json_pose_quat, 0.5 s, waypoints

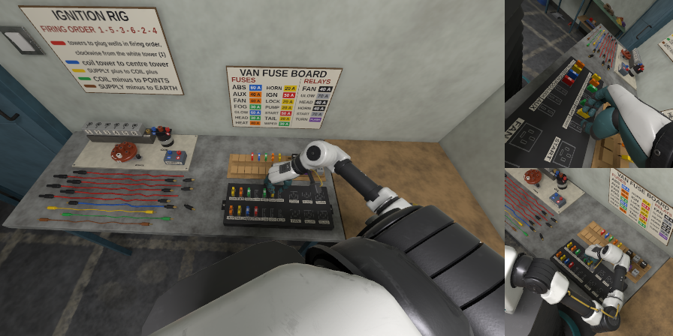R 337 -265 75, 0 1 -100, 47 88 1, 13, tips 15 32 124, 24 61 125, 6 61 125, -10 40 63, -21 39 59. Base. Head -25 55. Camera 55 -36 720, 52 -24 -82, -42 -91 0
{"arm": {"position": [0.337, -0.265, 0.075], "rotation": [0.001, -0.240, -0.971, -0.005], "gripper": 0.013, "thumb": [0.015, 0.032, 0.124], "index": [0.024, 0.061, 0.125], "middle": [0.006, 0.061, 0.125], "ring": [-0.010, 0.040, 0.063], "little": [-0.021, 0.039, 0.059]}, "base": [0.000, 0.000, 0.000], "head": [-0.437, 0.961]}

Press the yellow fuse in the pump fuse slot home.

{"arm": {"position": [0.336, -0.266, 0.055], "rotation": [0.000, -0.234, -0.972, -0.002], "gripper": 0.016, "index": [0.023, 0.063, 0.126], "middle": [0.006, 0.063, 0.127], "ring": [-0.010, 0.040, 0.066], "little": [-0.021, 0.039, 0.060]}, "head": [-0.441, 0.958]}
